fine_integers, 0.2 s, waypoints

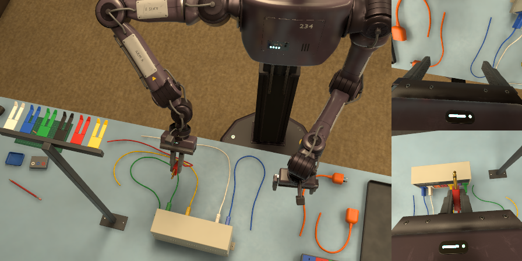R 434 -328 293, 63 -8 -77, -13 -99 0, 13. L 439 63 222, 0 0 -100, 0 -100 0, 110. Base. Camera 952 -91 1659, -43 -12 -89, -13 99 -7
43424,-32829,29255,29142,-1868,10416,1272,43893,6272,22163,-31398,1,41,11000,0,0,0

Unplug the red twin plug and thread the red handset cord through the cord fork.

42927,-35037,34502,28300,-1797,12268,0,43897,6296,22171,-31407,1,17,11000,-14,-2,-6
